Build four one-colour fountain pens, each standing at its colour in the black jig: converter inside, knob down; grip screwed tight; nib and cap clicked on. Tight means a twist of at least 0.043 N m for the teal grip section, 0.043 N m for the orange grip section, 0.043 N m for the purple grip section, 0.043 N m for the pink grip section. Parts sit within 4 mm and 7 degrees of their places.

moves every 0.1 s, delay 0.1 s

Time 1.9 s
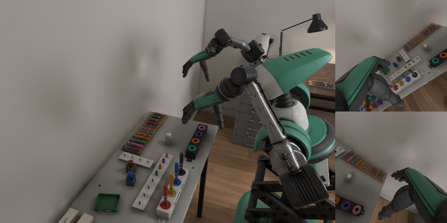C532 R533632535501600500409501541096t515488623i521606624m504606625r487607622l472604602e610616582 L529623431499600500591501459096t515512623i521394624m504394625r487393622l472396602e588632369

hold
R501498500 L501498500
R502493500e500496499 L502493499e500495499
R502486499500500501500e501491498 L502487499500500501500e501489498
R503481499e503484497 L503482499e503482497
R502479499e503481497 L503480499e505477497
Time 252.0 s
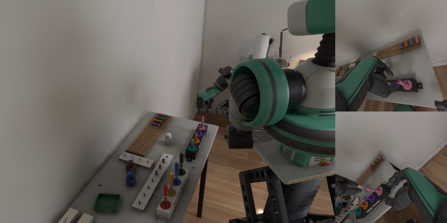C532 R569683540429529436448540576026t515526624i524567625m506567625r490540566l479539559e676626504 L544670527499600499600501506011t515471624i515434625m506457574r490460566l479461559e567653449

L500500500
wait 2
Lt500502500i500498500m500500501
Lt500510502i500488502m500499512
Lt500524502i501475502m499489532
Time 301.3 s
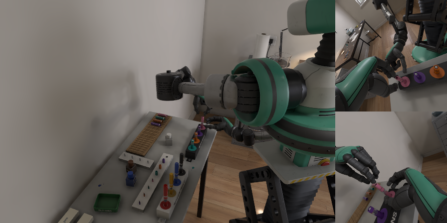C532 R551691523405521522522500597026t515526624i524568626m507568625r490540566l478539559e668655472 L541675529499600500400499504020t515471624i524436626m506435625r490460566l479461559e499604456

R517500488 L492495497500447500500e479485459
R509500483 L491496490501455500500e484484464
R501500480 L488498483501462500500
R495500476 L485500476500468499500
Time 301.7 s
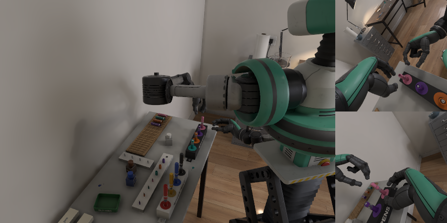C532 R558691518405521522523500597026t515526624i524568626m507568625r490540566l478539559e676655470 L537674527499600499424499435020t515471624i524436626m506435625r490460566l479461560e489598440

R493500477 L483503471500471499500
R494500483 L480506467500472500500
R496499490 L479508464500472500500
L477510462500472500500
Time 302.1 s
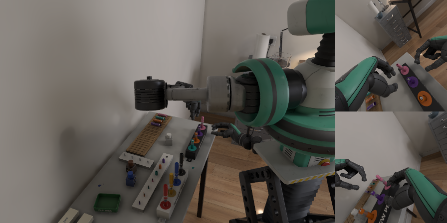C532 R556691509405521522522500597026t515526624i524568626m507568625r490540566l478539559e674657466 L530675516500600500458500409020t515471624i524436626m506435625r490460566l479461560e485595424

L475511460499472500500
R500500500 L474513459499472500500
L474514458499472501500
L474514458500472501500
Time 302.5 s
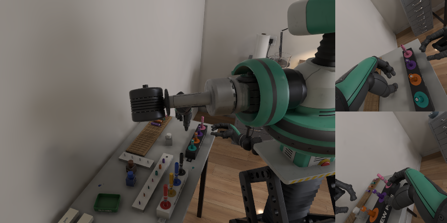C532 R555691508405521522522500597026t515526624i524568626m507568625r490540566l478539559e674657466 L519679500500600500497500400020t515471624i524436626m506435625r490460566l479461560e485593407

L474514459500472500500
L475514461500472500500
L477514463499472500500
L479513466499472501500
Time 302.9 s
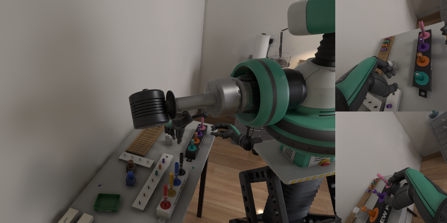C532 R555691508405521522522500597026t515526624i524568626m507568625r490540566l478539559e674657466 L508685484500600500536500407020t515471624i524436626m506435625r490460566l479461560e487590395

L481512469500472501500e503501491
Re500500501 L484510473500473500500
L487509479499476500500
R500498500 L491504487499483500500
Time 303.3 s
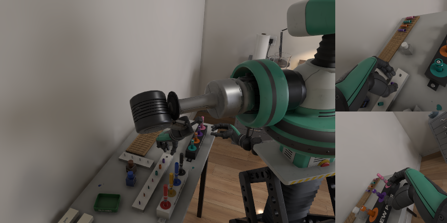C532 R555692508405521522522500597026t515526624i524568626m507568625r490540566l478539559e674658466 L500691471500600500569500428020t515471624i524436626m506435625r490460566l479461560e488589391

L495504492499490500500
L498501496
hold
L500500500500500500500
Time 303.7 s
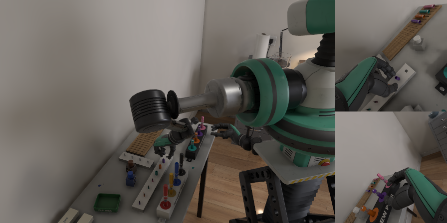C532 R555691508405521522522500597026t515526624i524568626m507568625r490540566l478539559e674657466 L497692467500600500581500441020t515471624i524436626m506435625r490460566l479461560e488589392

hold
hold
R496500501 L499502502
R491500502 L497505503
R484499504 L495510504
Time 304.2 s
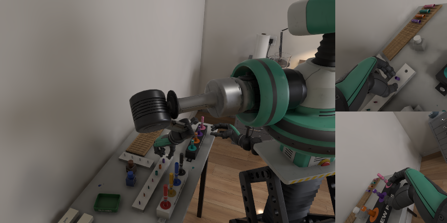C532 R554691508405521522522500597026t515526624i524568626m507568625r490540566l478539559e674657466 L496693467500600500581500441020t515471624i524436626m506435625r490460566l479461560e488589393

R478499505 L494513504
R476499506 L496514503
R477500505 L498512502
R481500504 L499508501
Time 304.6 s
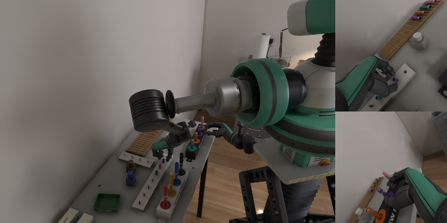C532 R546691511405521522522500597026t515526624i524568626m507568625r490540566l478539559e666657467 L495698468500600500581500441020t515471624i524436626m506435625r490460566l479461560e487591397

R485500503 L500504500
R490500502
R494500501 L500500500
R497499500
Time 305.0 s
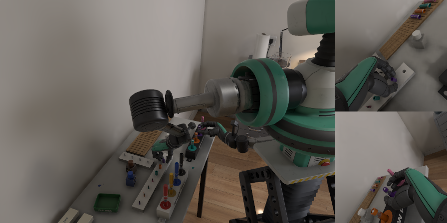C532 R540691512405521522522500597026t515526624i524568626m507568625r490540566l478539559e659657467 L494700469500600500581500441020t515471624i524436626m506435625r490460566l479461560e486592399

hold
R500500500
hold
Rt500502500i499497500m500497500 Lt500497500i500503500m500503500
Rt500505500i499494500m500495500 Lt500495500i500505500m500505500
Li500506500m500505500
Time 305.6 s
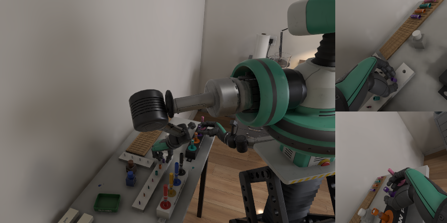C532 R539691512405521522522500597025t515527624i524567626m507567625r490540566l478539559e658657467 L494700469500600500581500441019t515470624i524436626m506436625r490460566l479461560e486593399

Rt500504500i500494500m500495500 Lt499495500i500506500m500505500
Rt500504500i500494500m500495500 Lt499496500i500506500m500505500
Rt499504500i500494500m500495500 Lt500496500i500506500m500505500
Rt499504500i500494500m500495500 Lt500501500i500506500m500503500
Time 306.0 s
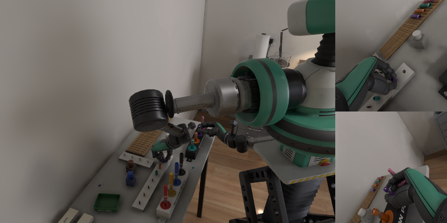C532 R539691512405521522522500597013t516532624i524560626m507561625r490540566l478539559e658657467 L494700469500600500581500441007t515465625i524444626m506442626r490460566l479461560e486592399

Rt500499500i500499500m500495500 Lt501493497i499503498m500503498r500500499
Rt501511497i499494498m499496498r500500499 Lt501486495i498505497m499505497r500500497l501500498
Rt502522492i498490495m499492495r500500497l501501498 Lt502480493i498506496m499507496
Rt503530487i497486494m499489493 Lt502483494r500500497l501500497
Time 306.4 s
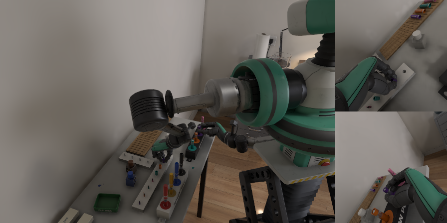C532 R540691512405521522522500597010t515532625i524557626m507557626r490540565l478539559e658657467 L494700469500600500581500441004t515464624i524446626m506444625r490460565l479461559e486592399

Rr500500497l501501497 Li498508497m500508496r500500497l501500497
Rt503528488i497486494m499488494r500500497 Lt501486495
Rt503527489i497485494m499487494l501500498 Lr500500497l500500498
Rr500500497l500500498 Lr500500497l500500498
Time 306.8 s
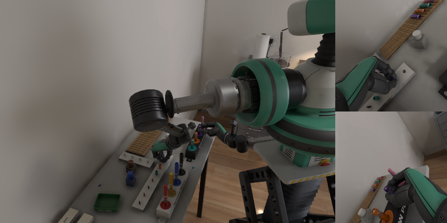C532 R540691512405521522522500597007t515535624i523557626m507558625r490540562l479540556e658657467 L494700469500600500581500441002t516461624i524446625m506444625r491460561l480461555e486592399

hold
Rr500501497l500500498 L500498500r499499497l500499498
L501494501500499500500
Rr500501498l500501498 L502489503
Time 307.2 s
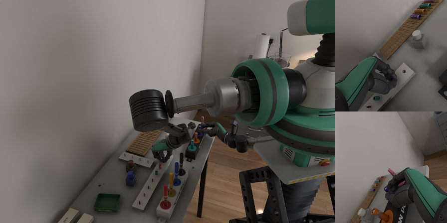C532 R540691512405521522522500597007t515535624i522557626m507557625r490540559l479540554e658657467 L494699469500600500581500441002t515462624i523446625m506444625r490460558l479461553e486592398

L506486513500496500500t500486495r500499499l500499499
L511484525500492500500
Rr500501499l500501499 L518484540500488500500
L525484549499485500500r500499499l500499499e494516558
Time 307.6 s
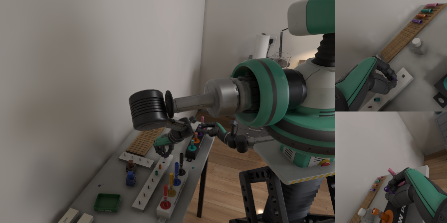C532 R540691512405521522522500597007t515535624i522557626m507558625r490541557l478541552e658657467 L497694474500600500584500446002t515462624i523446625m506444625r490459557l478459552e486593401

L530483553499482500500e498514571
Rr499502499 L532479552499482501500
L537478548500482501500
L540476545500481500500
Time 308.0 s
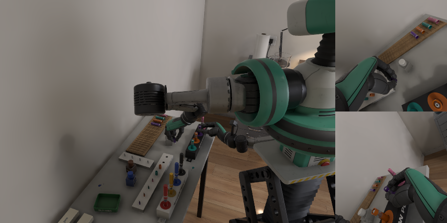C532 R539691512405521522522500597007t515535624i522557626m507557625r490542556l478542551e658657467 L509687494500600500595500467002t515462624i523446625m506444625r490458556l478458551e486599426

L544477539500481500500
L547480533500482500500e528508558
L545487522499484500500e528508548
L538494514500487500500e525509536
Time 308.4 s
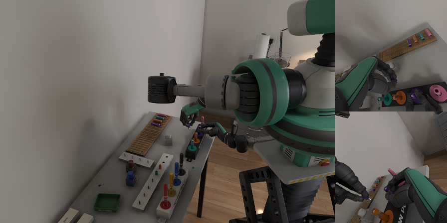C532 R539691512405521522523500597007t515535624i522557626m507557625r490543556l478542551e658657467 L527678510500600500600500494002t515462624i523446625m506444625r490458556l478458551e495603451

L525500506500492500500
L512502502
L503502499500499500500
L500501499
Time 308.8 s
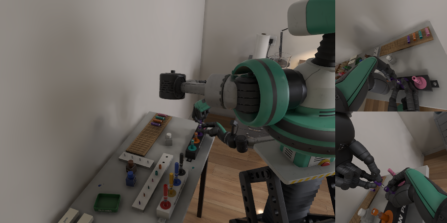C532 R540691512405521522522500597007t515535624i522557626m507557625r490543556l478542551e658657467 L539677513500600500600500507002t515462624i523446625m506444625r490458556l478458551e503606461

hold
hold
L500500501
L499501501
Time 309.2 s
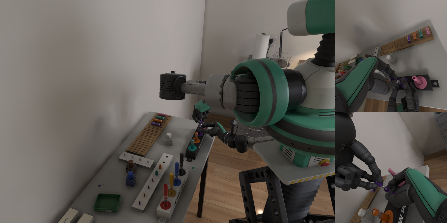C532 R540691512405521522522500597007t515535624i522557626m507557625r490543556l478542551e658657467 L539677513500600500600500507002t515462624i523446625m506444625r490458556l478458551e503606462

L499502501
L499504501
L500505501
Rt502526489 L500506500
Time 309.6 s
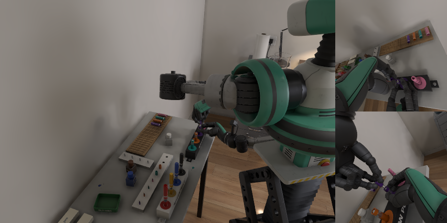C532 R540691512405521522522500597007t515535624i522557626m507557625r490543556l478542551e658657467 L538678513500600500600500507002t515462624i523446625m506444625r490458556l478458551e504606462

L500505500
hold
L500501500
hold
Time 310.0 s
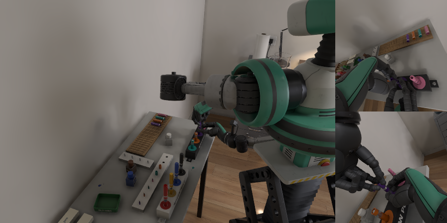C532 R539691512405521522522500597007t515535624i522557626m507557625r490543556l478542551e658657467 L538680514500600500600500507002t515462624i523446625m506444625r490458556l478458551e504607462

hold
hold
L500501500
L500502500500503500500
L500502499500516500500
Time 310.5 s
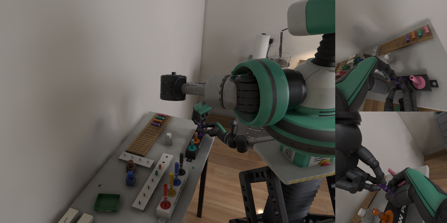C532 R539691512405521522522500597007t515535624i522557626m507557625r490543556l478542551e658657467 L538680514500600500600500507002t515462624i523446625m506444625r490458556l478458551e504607462

L499501499500530499500
L498501498500546499500e479483476
L498501498501556499500
L498501498501562499500e473479456
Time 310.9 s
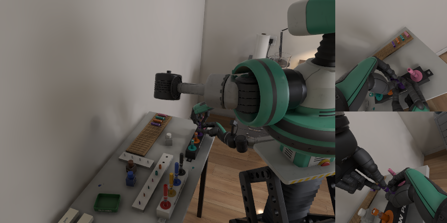C532 R539691512405521522522500597007t515535624i522557626m507557625r490543556l478542551e658657467 L538681513500600500591500459002t515462624i523447625m506444625r490458556l478458551e499604457

L498501498500563499500
L498501498500563499500
L497501499501561499500e486485456
L497501500502553499500t499485494r500499500
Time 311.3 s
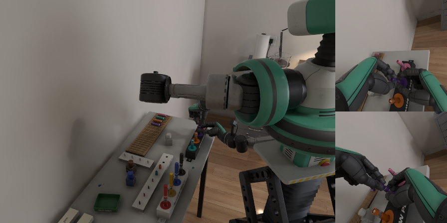C532 R539691512405521522522500597007t515535624i522557626m507557625r490543556l478542551e658657467 L538681513500600499526499404002t515462624i523447625m506444625r490458556l478458551e488596438

L498501500501544499500
L498501500500539499500e499484498
L498501501500534499500
L497500502501528499500
